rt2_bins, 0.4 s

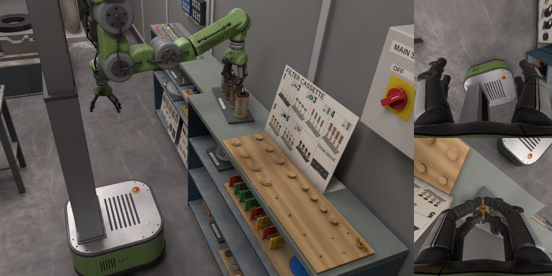R 542 -156 964, 0 0 -100, -56 83 0, 0, tips 18 -7 146, 18 7 146, -18 8 146, -18 -7 146. L 74 432 607, 0 0 -100, 93 -36 0, 126, tips 18 74 147, 18 -74 147, -18 -74 147, -18 74 147. Base. Camera -78 -1370 1622, 32 76 -57, 93 -37 3

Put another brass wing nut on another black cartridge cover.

0 183 174 123 128 128 128 255 128 128 128 128 128 128 128 128 128 128 128 128 128 128 128 128 128 128 0 128 128 128 128 128 128 128 128 128 128 128 128 128 128 128
